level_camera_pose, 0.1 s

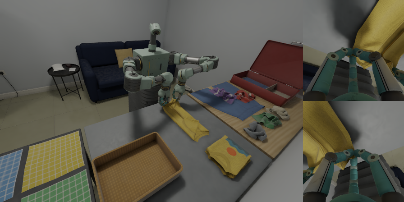R 144 639 799, 3 100 2, -88 1 48, 3, tips 0 -8 146, 5 5 147, -11 7 145. L 274 640 876, -2 100 -1, 3 -1 -100, 2, tips 0 7 146, 7 -6 148, -9 -7 145. Base. Camera 1492, 5 61 79, 100 -8 0
R536660450503600502412501548003t500500500i500500500m500500500 L568660469498600499503499400002t500500500i500500500m500500500 B500500500

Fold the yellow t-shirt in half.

R538655447503600502412501548036t500529479i466478464m531481473 L571655466497600498503498400039t500470479i464523464m532520471
